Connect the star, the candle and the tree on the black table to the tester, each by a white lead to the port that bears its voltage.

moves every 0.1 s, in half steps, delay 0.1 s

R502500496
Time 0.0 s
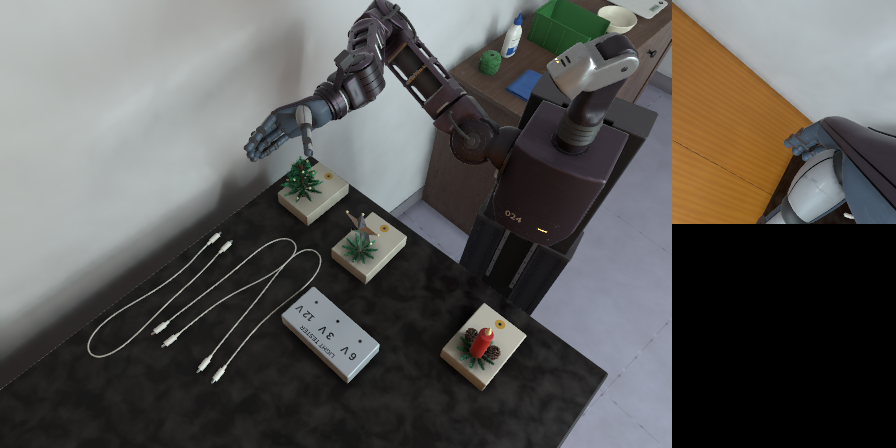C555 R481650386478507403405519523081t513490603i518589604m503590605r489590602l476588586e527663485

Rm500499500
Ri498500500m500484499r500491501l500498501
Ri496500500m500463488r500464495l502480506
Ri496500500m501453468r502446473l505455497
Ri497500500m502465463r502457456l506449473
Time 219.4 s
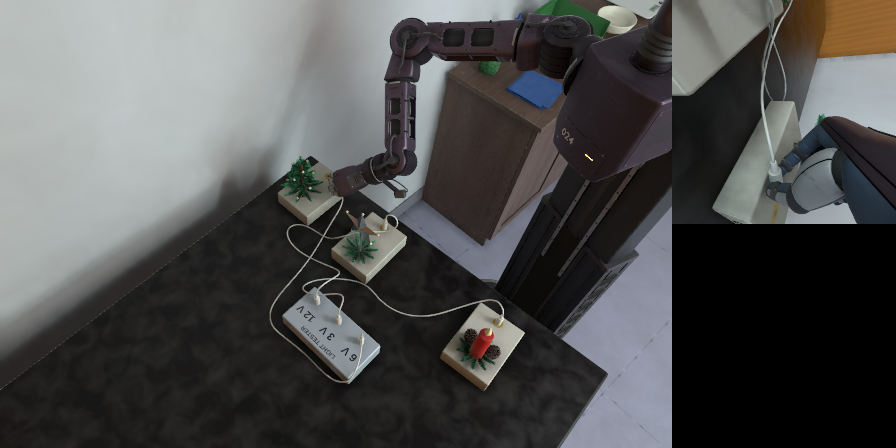C555 R504753454465577553416499446001t512530605i513549607m505537559r492534553l482533548e547677495

R507450529473508485500t501508498i502489497r500500498
R507460531467508485500t501506498i501492498m500500497r500500498l500500498
R505470531465508485500t501507498r500501498l500501499
R501478528465510483500t501508498m500500499
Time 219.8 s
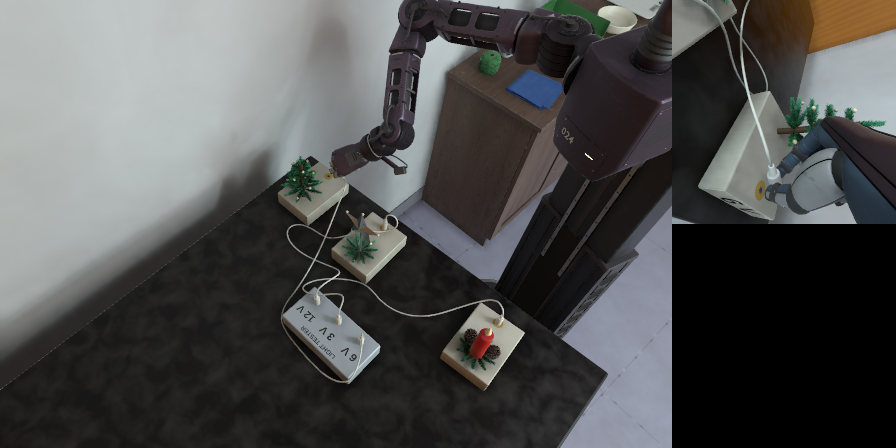C555 R506747460477590536413497451002t512529605i513549607m505537556r492534550l482534546e553670508

R500484524463510485500m500500501r500501500
R498490522463510485500
R500494522463508486500
R498494520463508488500
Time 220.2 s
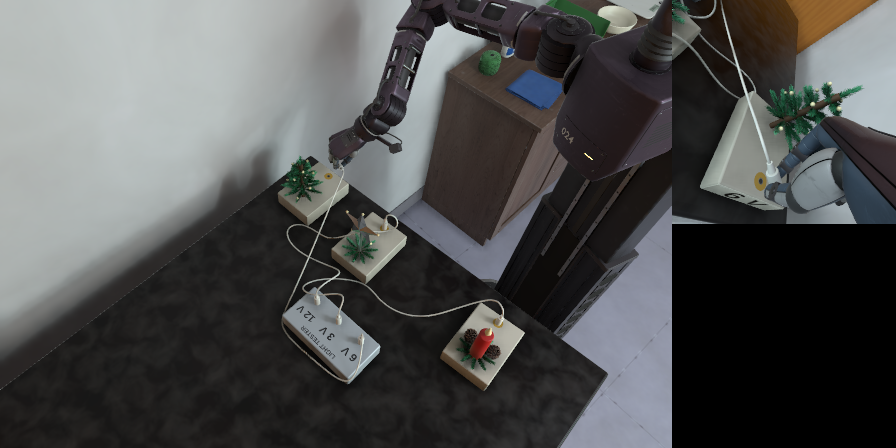C555 R505745463487598515410495457001t513530605i513550607m505537557r492535550l482534546e560668517

R496498518463510488500
R495500516463510488500
R495500512463510488500
R495500510463512490500t499508497i502490497
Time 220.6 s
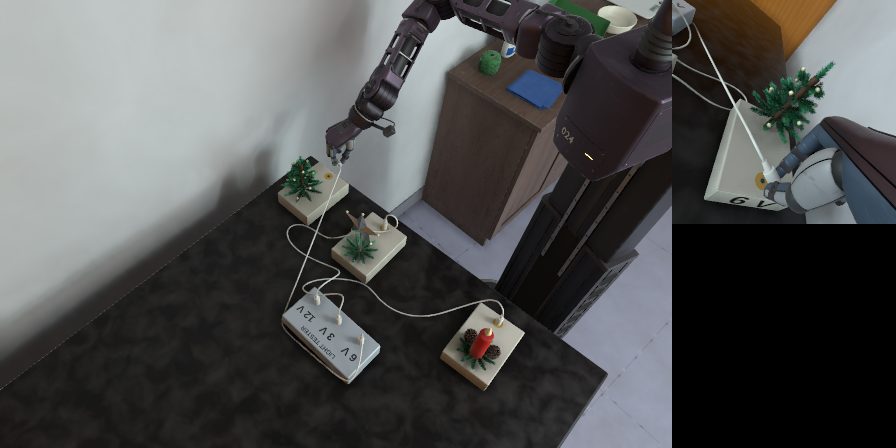C555 R505745466495599490407492465001t514530605i513550607m505537557r492535550l482534546e565667522

R493502509465512491500t499509497i502489497m500500499
R493502507465512493500t499510496i502488496r499500499l500500499
R491502505463514492500t498507498i501491497
R491500505463516492500t499508498
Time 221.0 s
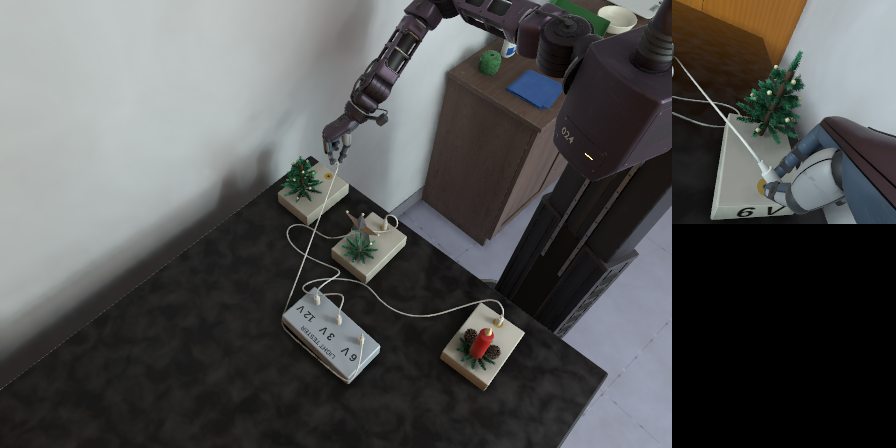C555 R503745467499594465403490476001t513530605i513550607m505537556r491535550l482534545e567668524

R491498505465516493500t499509497i502490497
R492496503467518493500t500509497i502491497
R492494503467520493500t499507498i501492498
R493494505467520493500t500507498m500500501r500500501l501500501
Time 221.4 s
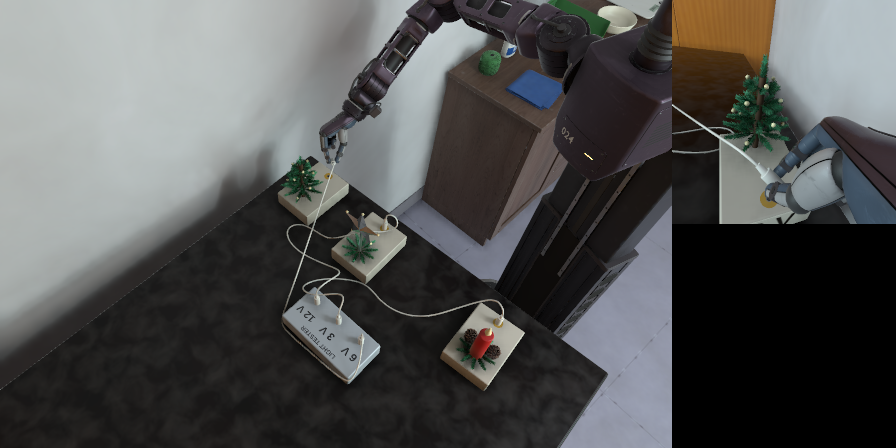C555 R500744467497581441401492493001t512530605i513550607m505537556r491535549l482534545e569673525

R495492508469522493500
R495492508471522491500
R497492510475520492500i501495498
R497500508480516494500t501503499i501494498
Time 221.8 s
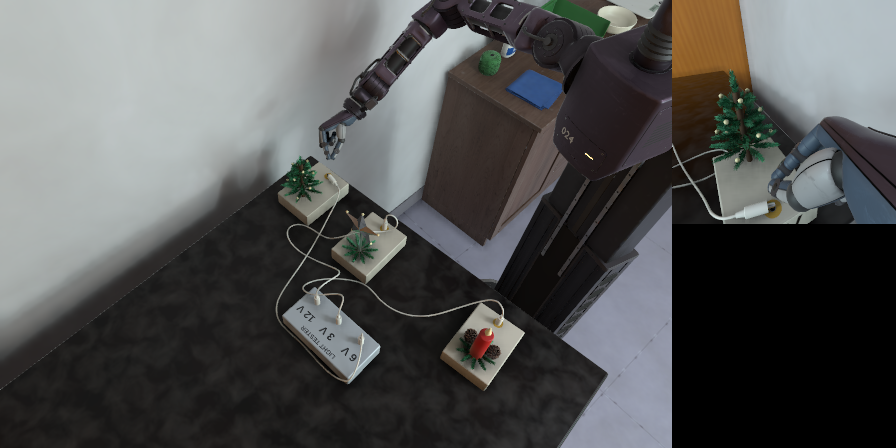C555 R499743469493569428400497507000t513534604i514544605m505537557r491535550l482534546e574677527

R499512508486514495500t501504499i501494498m500500499r500500499l500500499
R502516504492510497500t501506498i501493497m500500498r500501498
Rt501507498i502492497l500500498
R502502498t501508497i502491496m500500498r500501498l500501498
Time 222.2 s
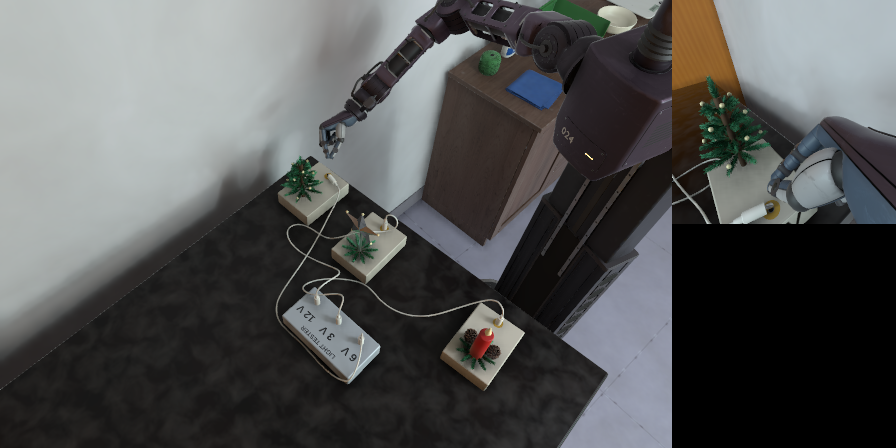C555 R499745470489564424401500514000t513534604i515543605m505537555r491536549l482534544e576682527

R502500498500500500500t500502499i500497499m500501498
R502500498m500501500r500499500l500500501
Rt500501499i500498499m500500502r500499502
Rm500499503l501499502
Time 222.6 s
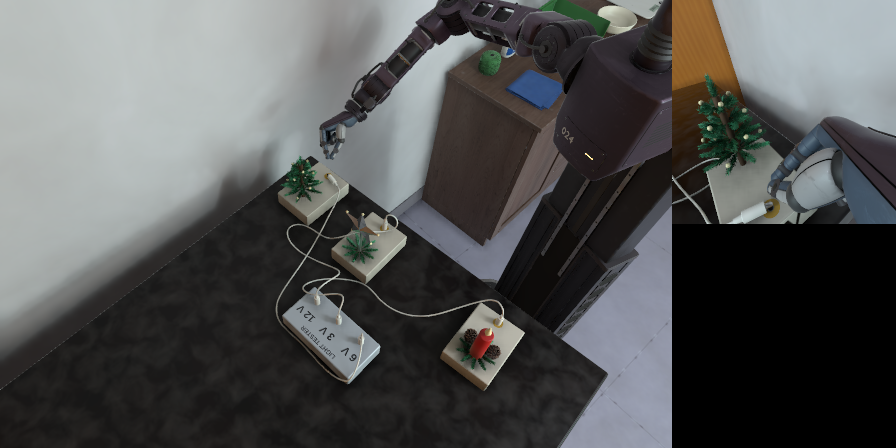C555 R499745470489564424401500514000t513533603i514543605m505537555r491535549l482534544e576682527

R505494494500498500500
R512476483502494502500t500498500i499503500m500500502r500500502l500500501
R521456468505488507500t500490501i499512501m500500504r500499504l500500502
R533446443509480511500t500485501i498517501m500500505r500499504l500500503
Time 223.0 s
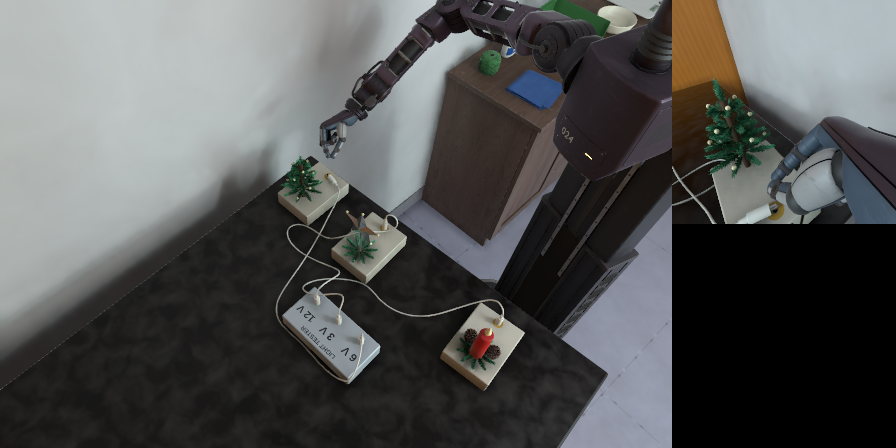C555 R501739466492566425400497508003t512528604i514550605m505537559r492534552l482534547e576679528

R541444426513472515500m500500502r500499504
R542446416514470517500i499508500m500500502r500500502
R540450415514468519500l500500501
R536456419512468519500
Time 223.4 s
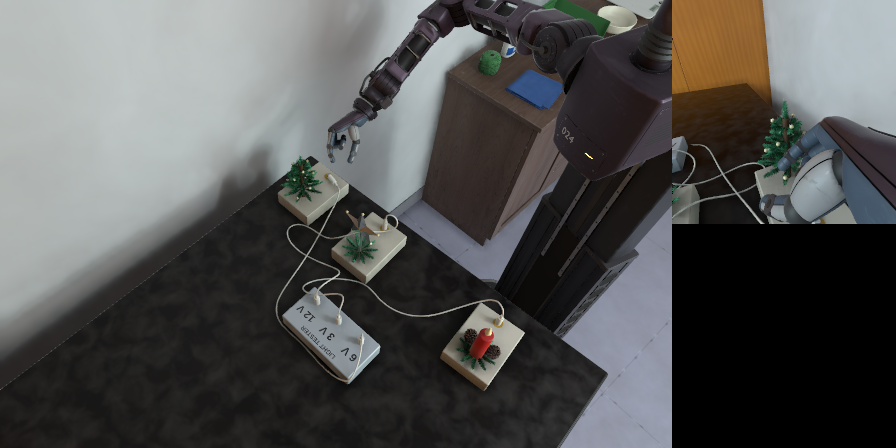C555 R508730452498572430402486489018t512518604i513560606m506537561r492534555l482534548e576677528

R533460425512468521500m500500501e477488488
R531462429512470521500e477494486
R528464432512470521500
R526468436512470521500
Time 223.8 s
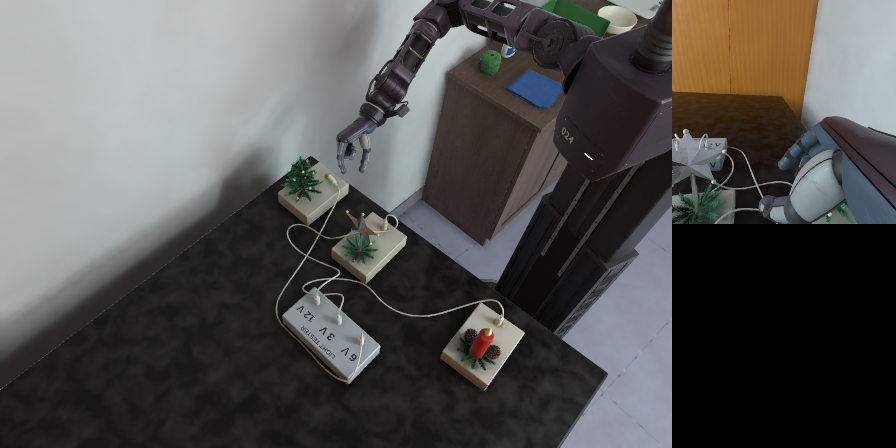C555 R514723438501578437409474467019t512518604i512561606m506537562r492534555l482534549e571676526

R524468438512470523500
R522472442510470525500
R521476446510470525500
R519478448510470525500
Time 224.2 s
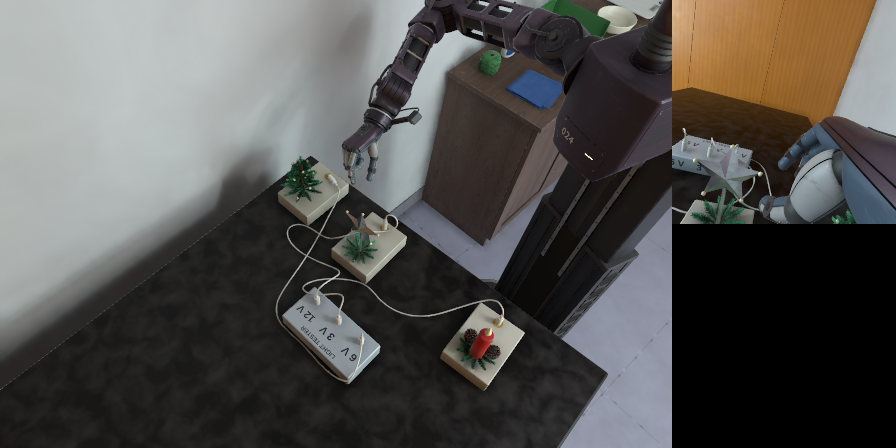C555 R519717425500583444426462445019t512518604i512561606m506537562r492534555l482534549e566677521

R517478447508472523500
R517482449508472525500
R516484453508470525500
R514486453508470525500
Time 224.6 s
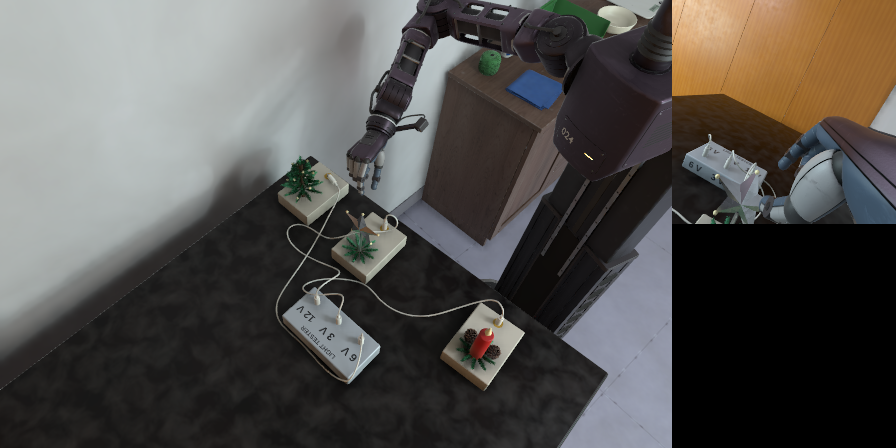C555 R521714417497585448443456431019t512518604i512561606m506537562r492534555l482534549e561677516

R512488455508470525500
R514492455506470525500
R514492455506470525500
R514494455506470525500
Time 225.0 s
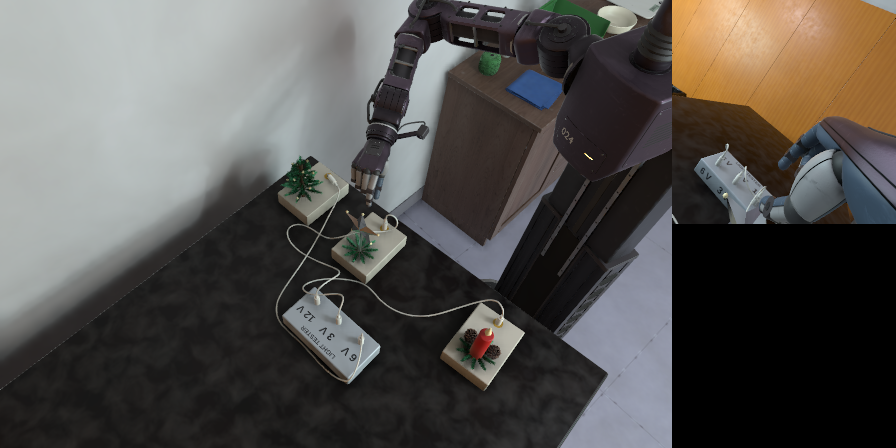C555 R523712408492587451467451419019t512518604i512561606m506537562r492534555l482534549e555676510

R514496457506470523500e473486465
R514500457506468523500e473486463
R514502457506468525500
R514504457506468525500
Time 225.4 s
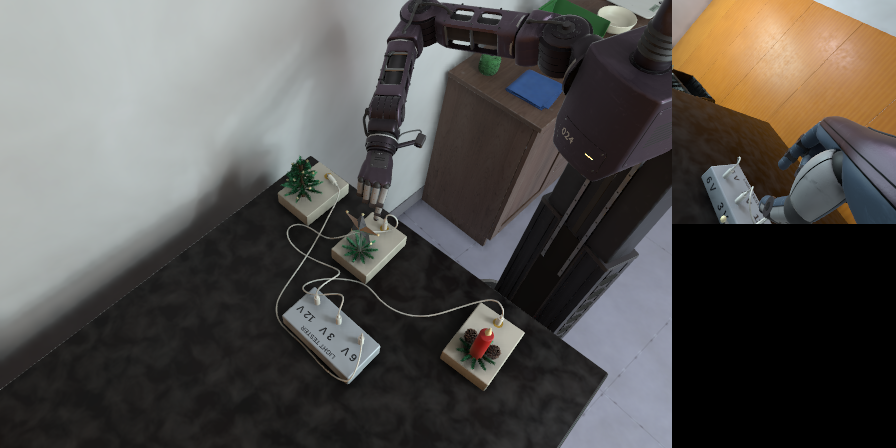C555 R525712400489587453494452413019t512518604i512561606m506537562r492534555l482534549e550674503

R514506457506470523500
R514508455506468523500
R514510455506468523500
R514512455506468523500
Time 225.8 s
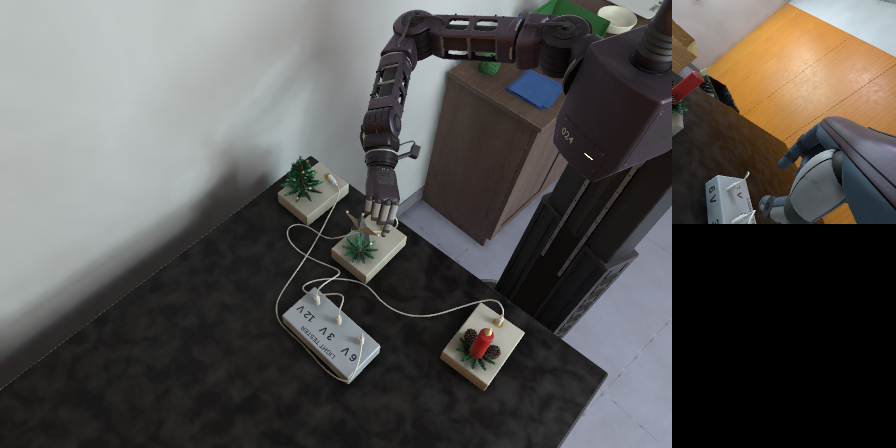C555 R527713391486587453520456412019t512518604i512561606m506537562r492534555l482534549e547678494

R514514455504468522500
R514516455506468523500
R516518453506468521500
R517520451506468521500
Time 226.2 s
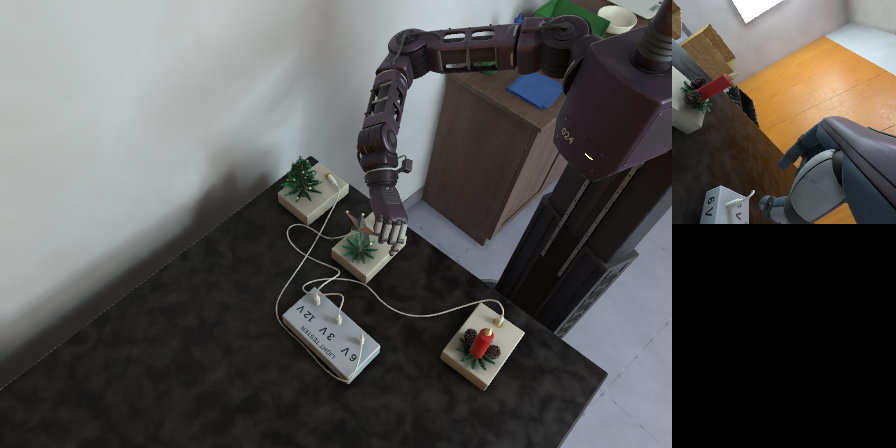C555 R529717382483587453546465418019t512518604i512561606m506537562r492534555l482534549e544682483

R517524451506466521500
R517526451506466521500e492508435
R519528450508468521500
R519530448508468521500
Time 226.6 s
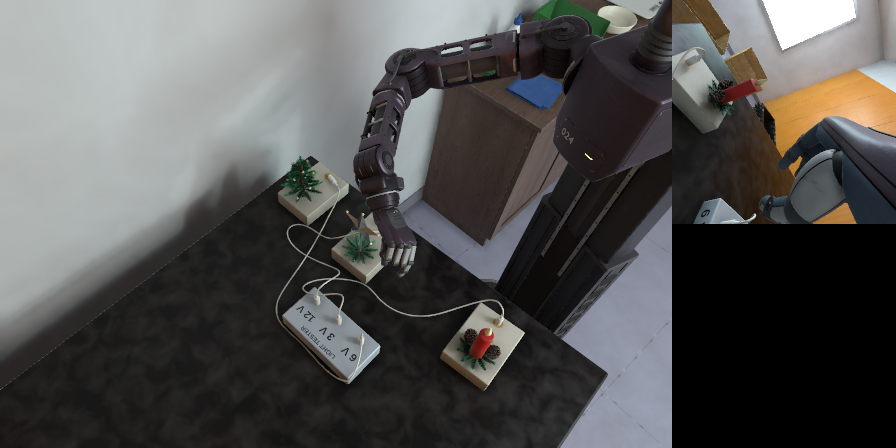C555 R533723371482586453570478432019t512518604i512561606m506537562r492534555l482534549e542684470

R521532446508468521500
R521534446508468519500
R521532450508470519500
R518530454506472517500
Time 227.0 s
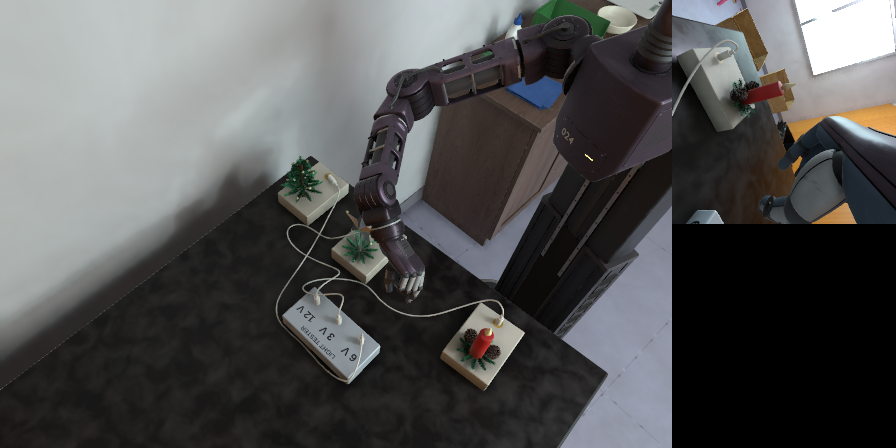C555 R536730360481587454585492449019t512518604i512561606m506537562r492534555l482534549e543686454

R516526461507476515500
R515522467505482513500
R513516473505486511500
R509510485
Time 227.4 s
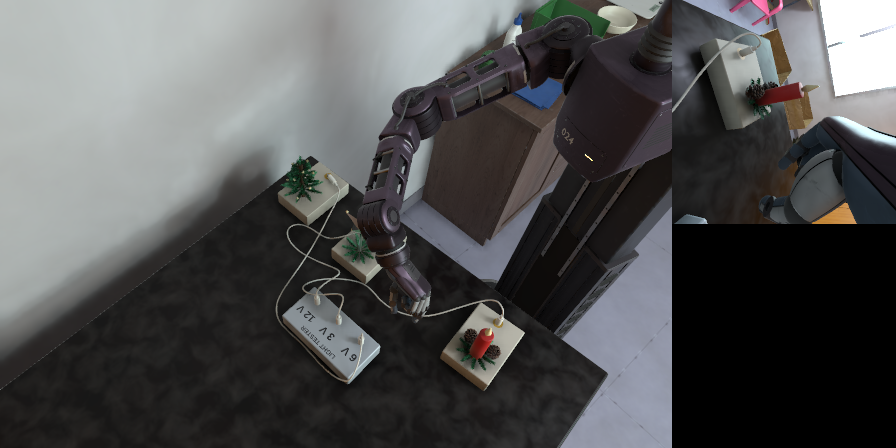C555 R538734354480587454591499459019t512518604i512561606m506537562r492534555l482534549e546687443

R505502494
hold
hold
hold
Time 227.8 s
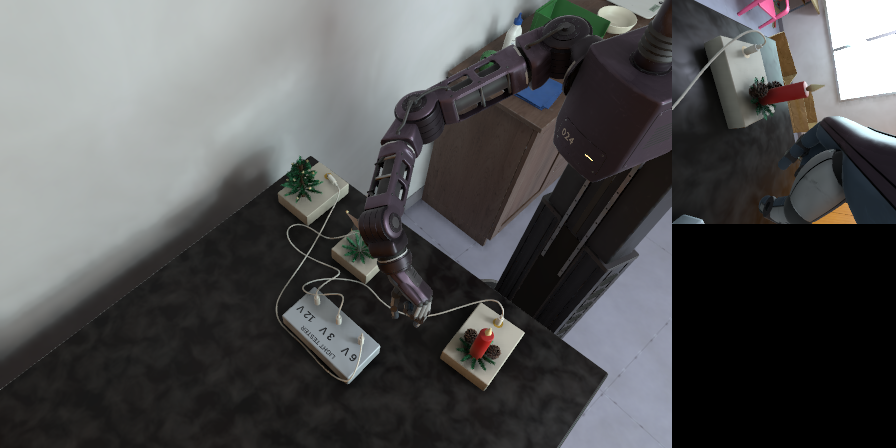C555 R538734354480587455592500460019t512518604i512561606m506537562r492534555l482534549e546687442

B501500500
B508500500
B522499500
B536499500
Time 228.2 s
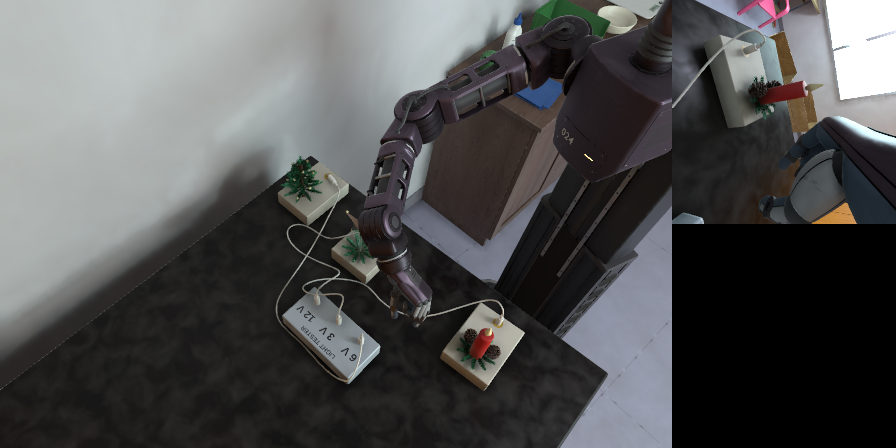C555 R537733353479587454592501460019t512518604i512561606m506537562r492534555l482534549e543687441

B544499500
B545499500
B538499500
B524499500
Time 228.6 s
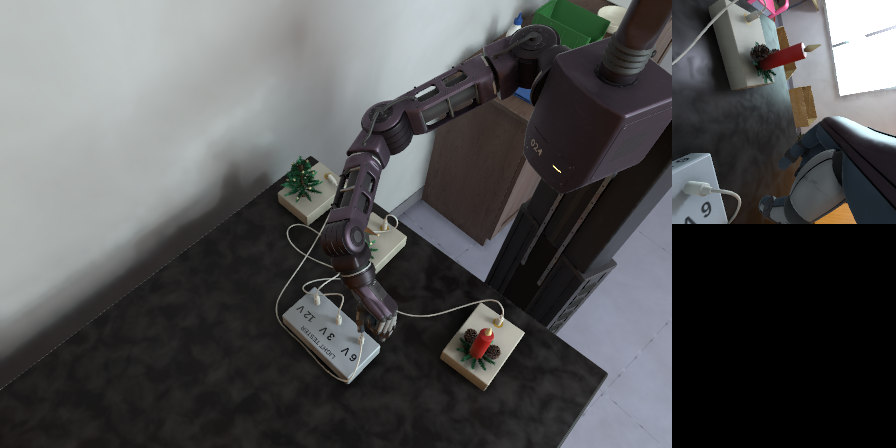C555 R516735344480587455592500460019t512518604i512561606m506537562r492534555l482534549e527687434

B510500499
hold
hold
hold
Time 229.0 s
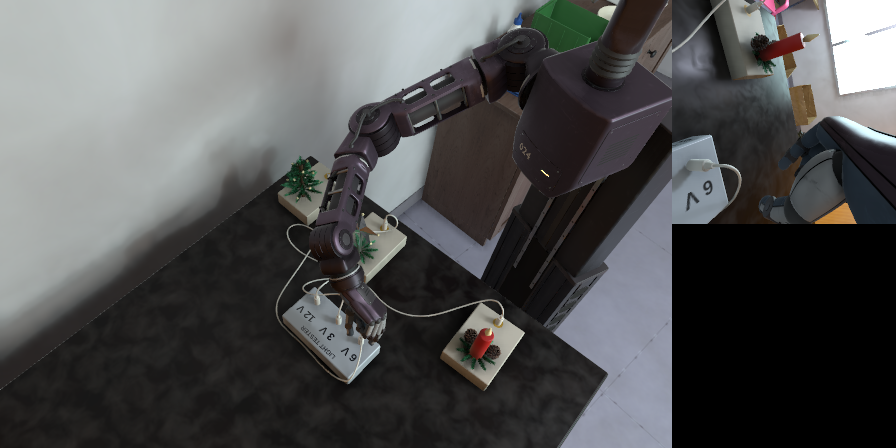C555 R517734345479587454592501460019t512518604i512561606m506537562r492534555l482534549e524687433

hold
hold
hold
hold
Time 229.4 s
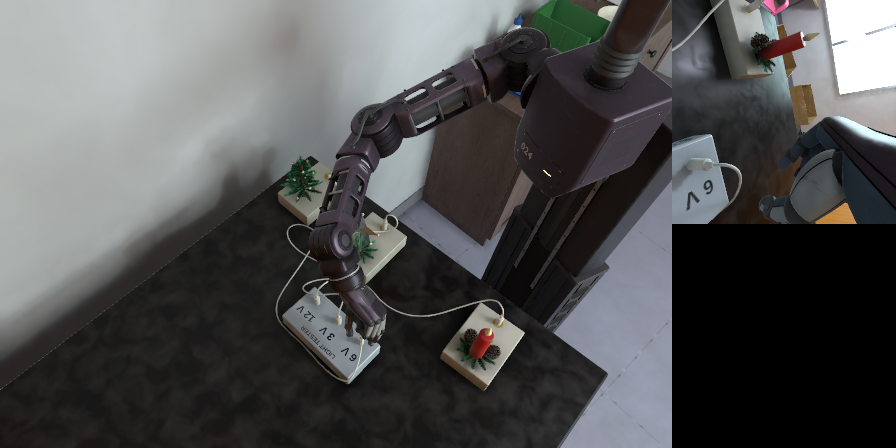C555 R516735344480587455592500460019t512518604i512561606m506537562r492534555l482534549e524687433

hold
hold
R503522494
R503546488
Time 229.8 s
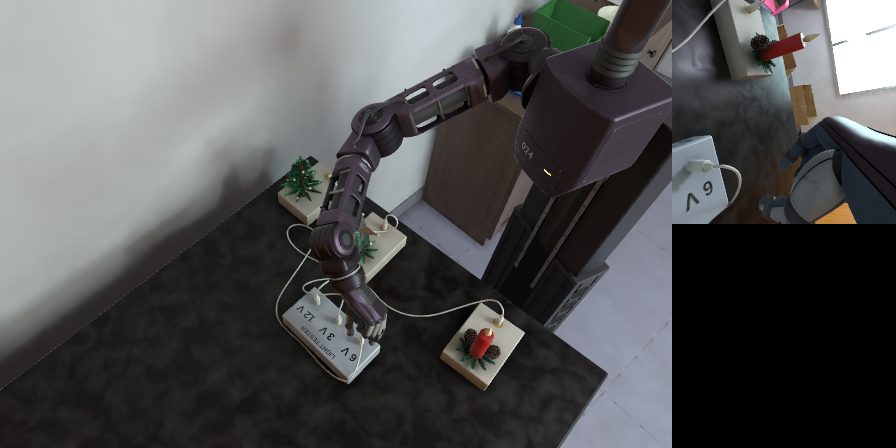C555 R516736344480587454592500460019t512518604i512561606m506537562r492534555l482534549e525687432

R503560486
R503560488
R505556492
R505546494
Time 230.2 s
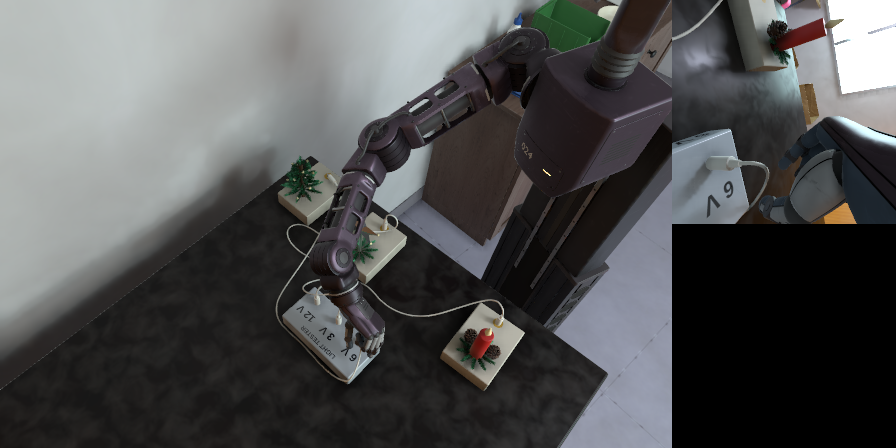C555 R516749342480587455592500460019t512518604i512561606m506537562r492534555l482534549e529694427

R502526496
hold
hold
R504498500
hold
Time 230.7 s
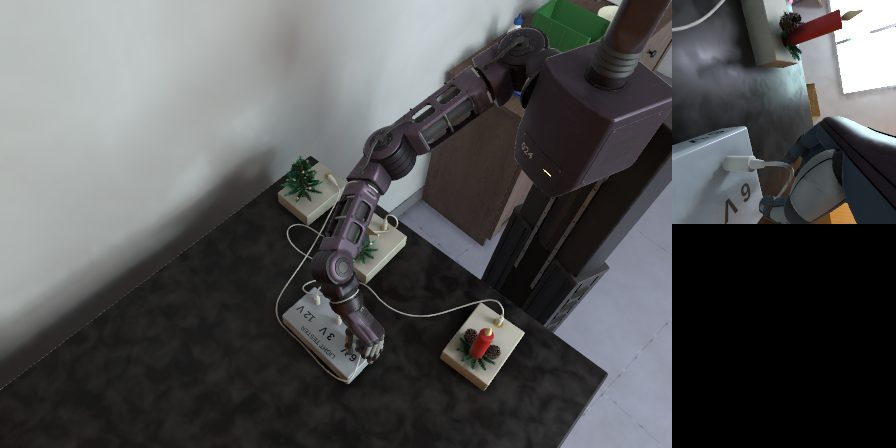C555 R516751342480587455592500460019t512518604i512561606m506537562r492534555l482534549e531695426

hold
Rt500505500i500494500l501499501
hold
Ri500494500
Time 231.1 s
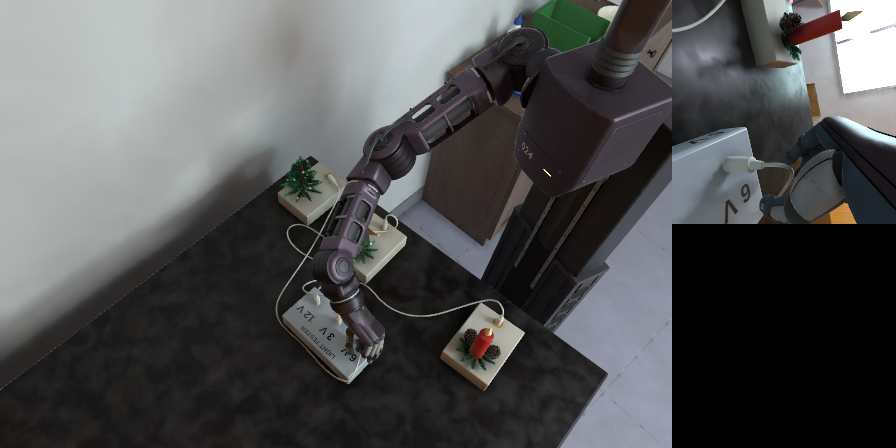C555 R516751342480587455592500460013t513521604i513557606m506537562r492534555l482533550e531695426

Rt500504500i501494500
Rt500504500i501494500
Ri501494500
Rt500504500i500494500
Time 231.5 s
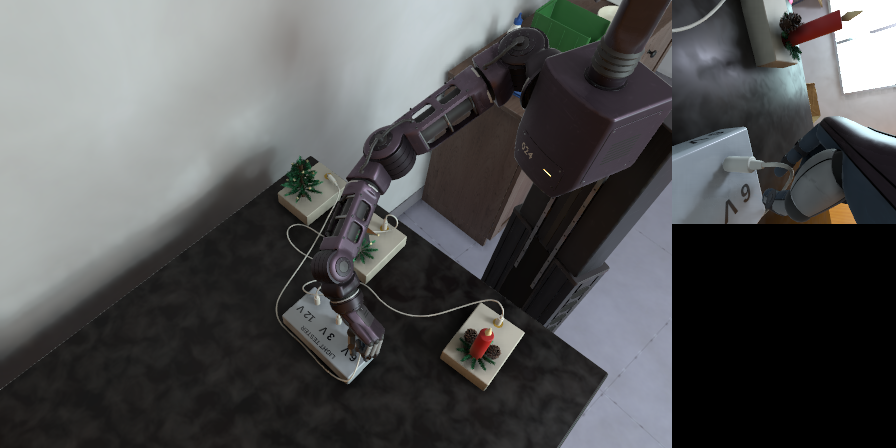C555 R516751342480587455592500460006t513525604i513550606m506537562r492534555l482533550e531695426

Rt500504500i500494500
Rt500504500i501494499
Rt500504500i501495499
Rt500504500
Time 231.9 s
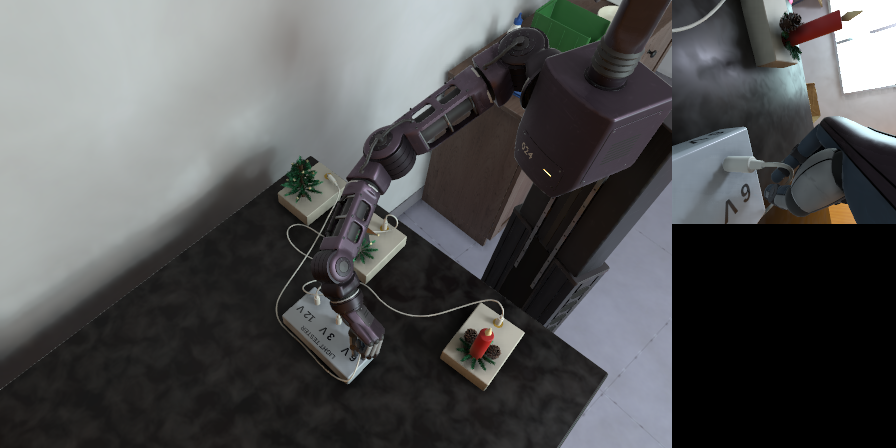C555 R516751342480587455592500460000t513530604i514543605m506537562r492534555l482533550e531695426

Rt500504500
Rt500505500
Rt500505500
Rt500503499i500496499
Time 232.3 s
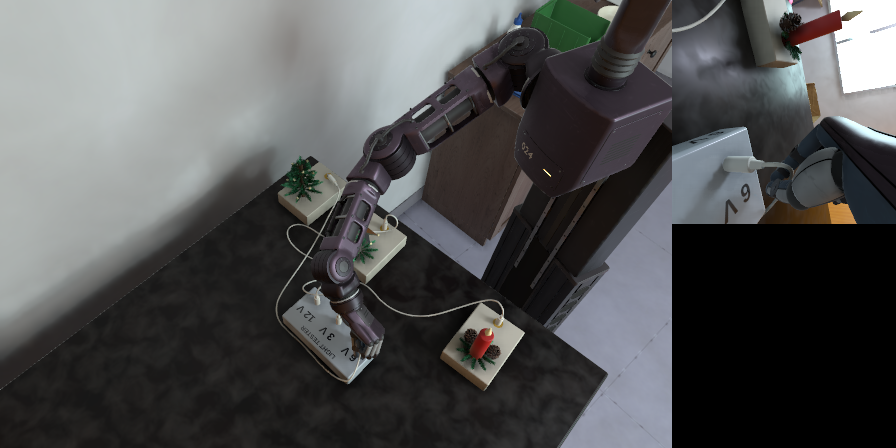C555 R516751342480587455592500460000t513534605i514544606m506537562r492534555l482533550e531695426

Rt501505498i501494498m500500498r500500498l500500499
Rt500505498m500500497l500500498
R502494498r500500497
R497472492500506500500t500505499i500497499m500500498l500500498
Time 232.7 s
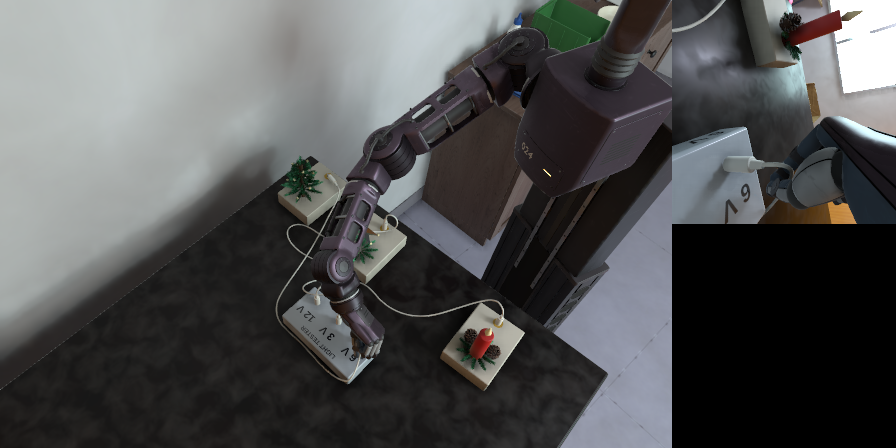C555 R516751342480587455592500460000t512533605i515541605m506537560r492534553l482533548e531695426

R489452487500514500500
R483450492498524502500t501508497i501493497e476472522
R482462500498532502500m500500498r500501499l500501499
R481474508498536500500t501508497i501493497r500501498
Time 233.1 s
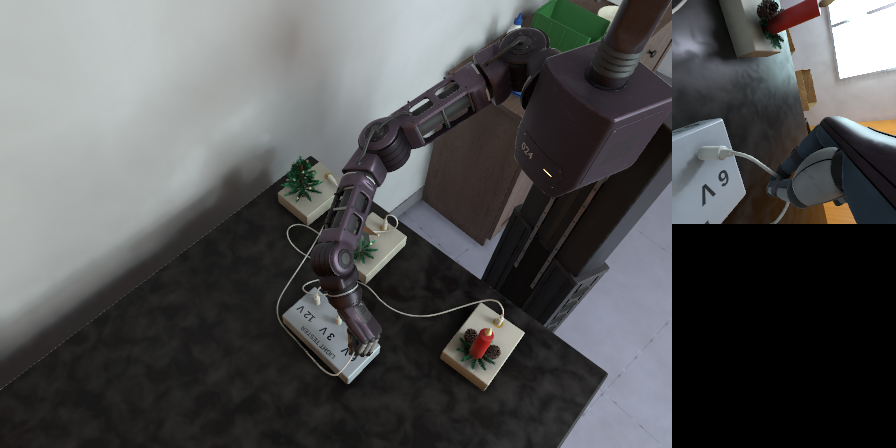C555 R512742341471586458583500444000t512532605i515539604m506537558r492534551l482534546e527690430

R477480510498536500500m500500498l500501499
R475484512500538502500l500500499
R475486514500538502500m500500499
R470486521498538502500
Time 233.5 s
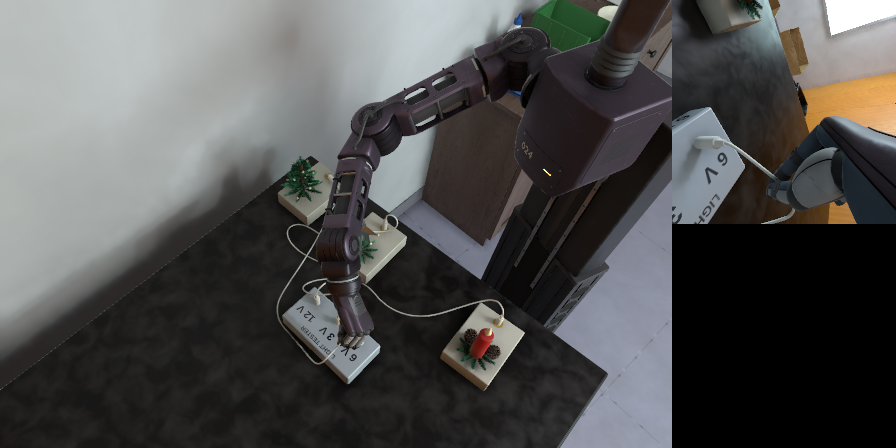C555 R507739343462586466567501426000t512532605i515538604m506537556r492535550l482534545e523687436

R465488527498538500500r500500499e483474531
R463490531500538500500
R465494531500536500500
R469496529500532500500
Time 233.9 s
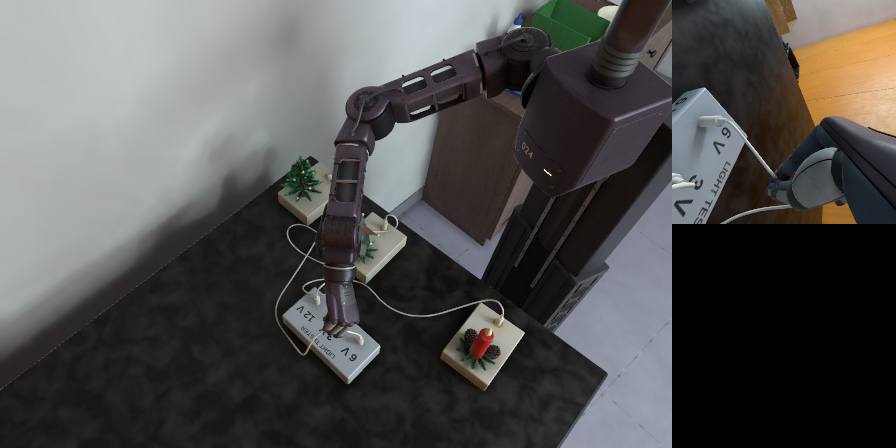C555 R499738351453585477543500410000t512532605i515538604m506537556r492535549l482534545e521683442

R473496526500528500500
R478498522500524500500
R482498518500520500500
R491500511
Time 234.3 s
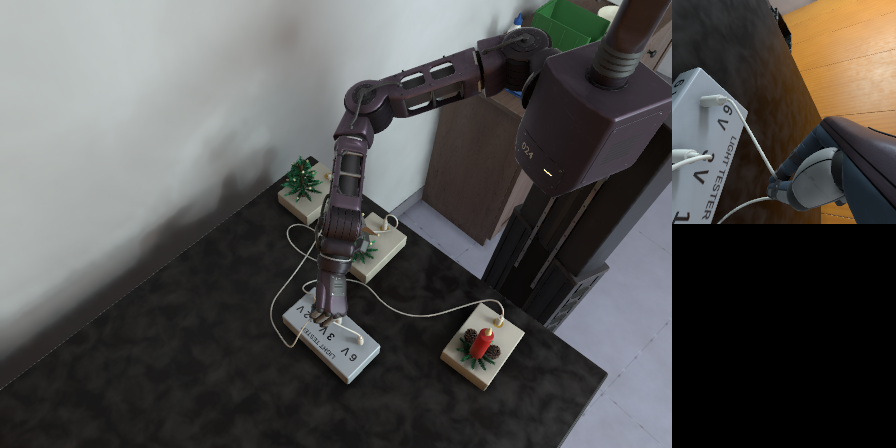C555 R494737355450585484529499404000t511532605i515538604m506537556r492535549l482534545e520683446

hold
hold
hold
R493500507502510498500t502509498i501496499
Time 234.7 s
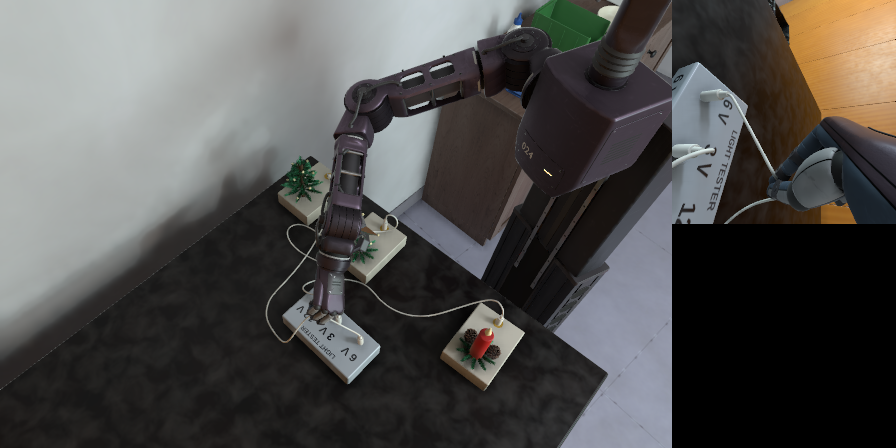C555 R494737355450585485529499404000t511532605i515538604m506537556r492535549l482534545e520684447

R484500517502518498500t502508498i501497499r500500501
R475500526500526498500m500500501l501500501
R473500532500530498500t501506499r500500502
R471502533500534498500i500496499m500500502
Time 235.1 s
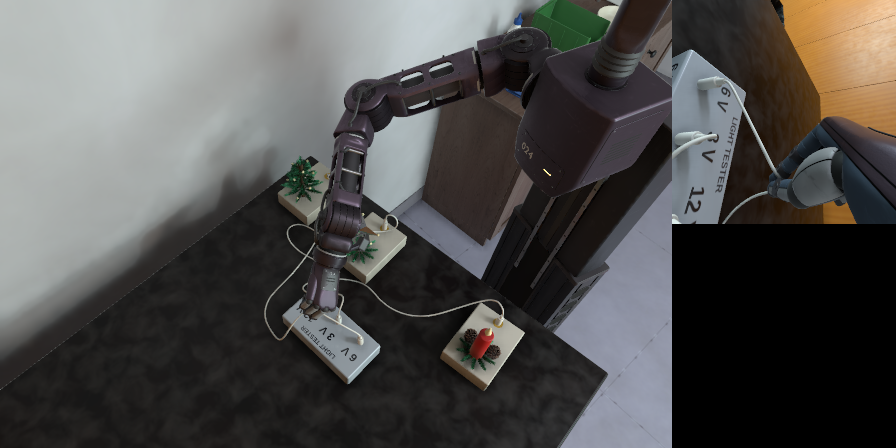C555 R490737360450586493513499401000t512534605i515541605m506537557r492535551l482534546e521685449

R471504535500536498500l500500501
R466506539500534498500r500500501
R464508543500532498500m500500501
R466508543500528496500e499500516
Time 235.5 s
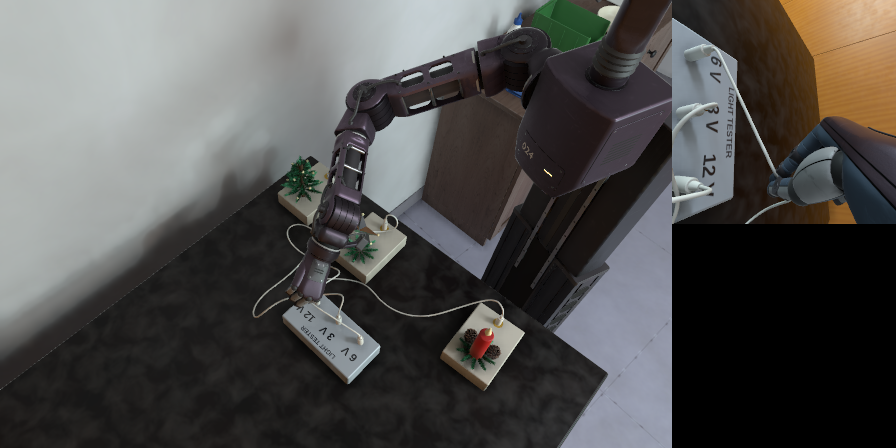C555 R482739369452587506487499401000t511533605i515540605m506537558r492535552l482534547e522688453

R470508539500524496500m500500501l500500501
R475506532500520498500
R481506526500516498500r500500501
R491504515
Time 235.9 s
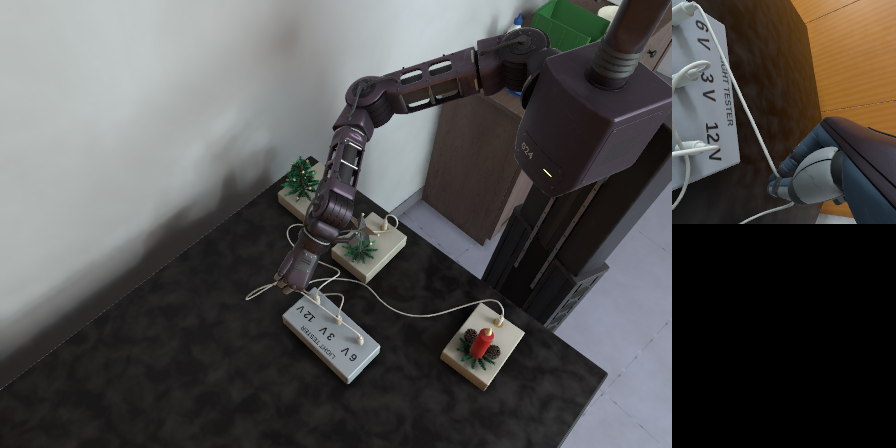C555 R478740375454588511475499403000t511533605i515540605m506537559r492535552l482534548e522688455

hold
R500500502502500500500
hold
hold
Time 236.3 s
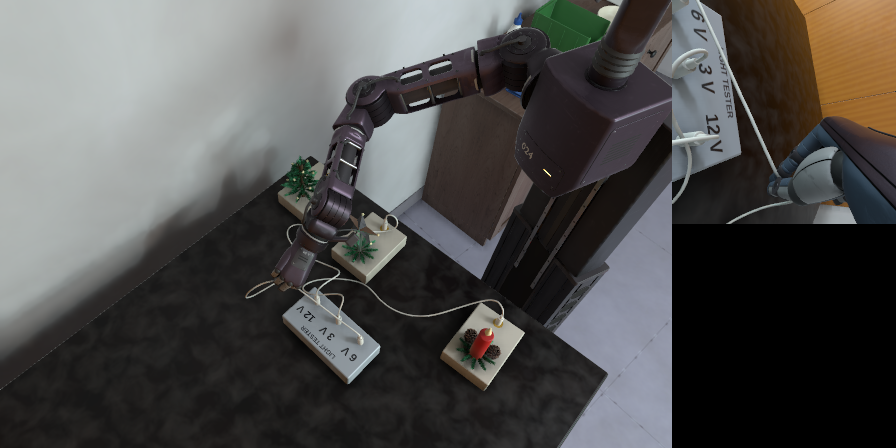C555 R477740376455588512473500404000t511533605i515540605m506537559r492535553l482534548e522688456

R502506500
R502514500t502503499i500499500m500500501l501499500
R502520500t501496499i498508501m500500502r500500501l500500501
R502522498t501489499i498516501m500500503r500500502l500499502
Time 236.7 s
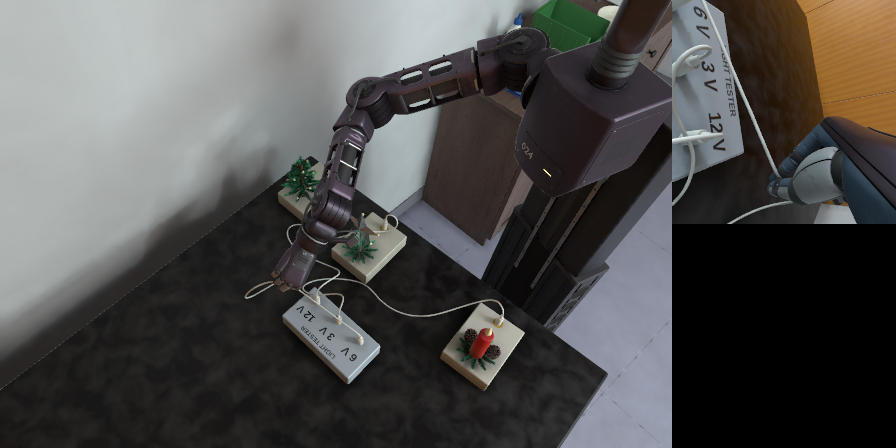C555 R477743376455588513473500404000t512532605i514544605m506537561r492535553l482533548e522689455

R504518496t501488499i498515500
R504512496i499511500
Rr500499501
hold
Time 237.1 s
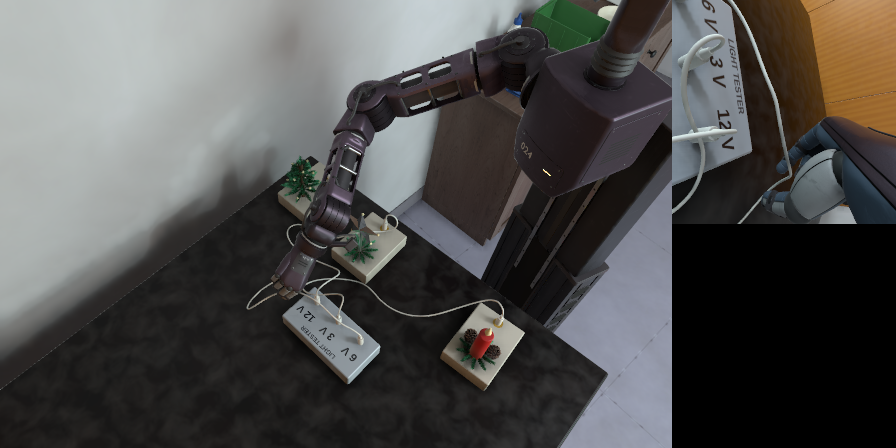C555 R477745376455588513473500404014t513521604i513557605m506537562r492534555l482532550e523691455

hold
hold
hold
hold
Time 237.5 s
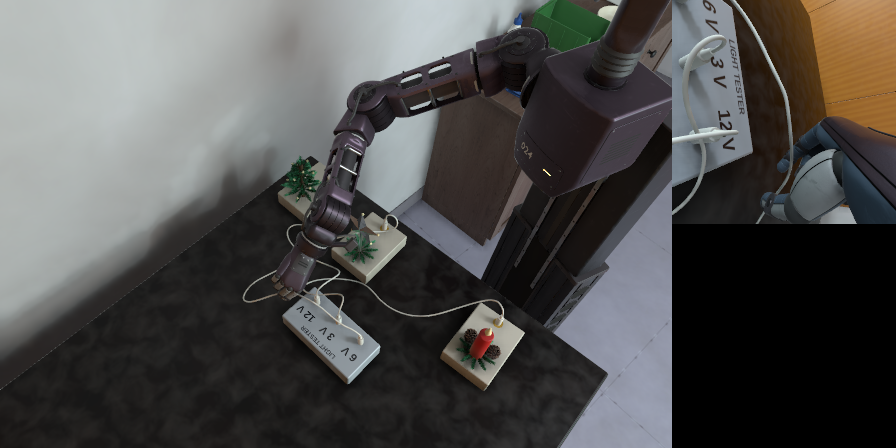C555 R477745376455588512473500404014t513521604i513558606m506537562r492534556l482532550e523691455

R501500492t500492501i500508500
R499498486t500488501i500512500
R498498482t500490500
R498494480
R500488482
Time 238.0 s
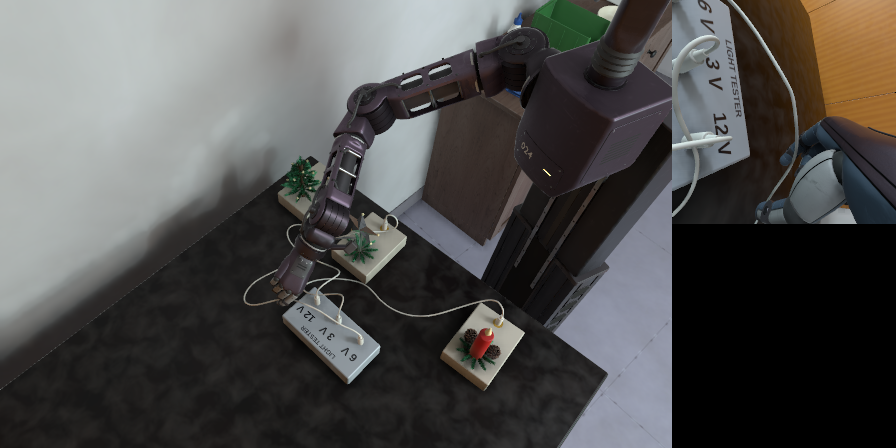C555 R476745373455588512474500404030t513510605i513569606m506537562r492534556l482532550e523691451

R503480486t500499500
R505470490
R507462493
R506458497
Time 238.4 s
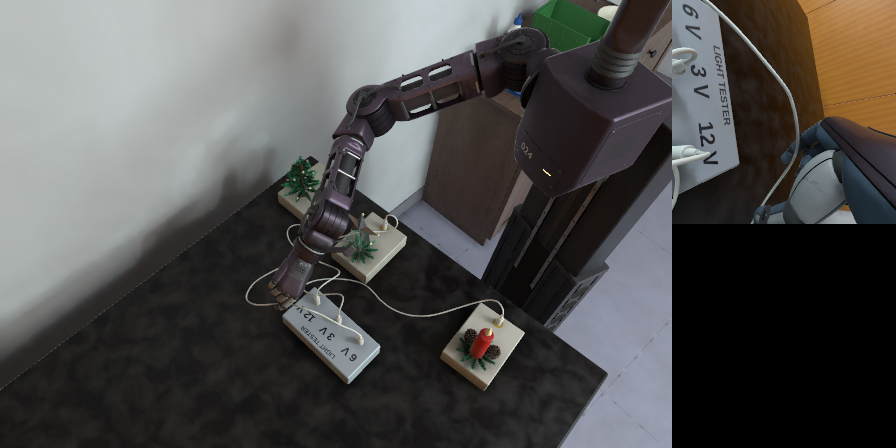C555 R476740370455588512474500404032t512509605i513569606m506537562r492534556l482532550e522688450

R506462499
R504476498
hold
hold
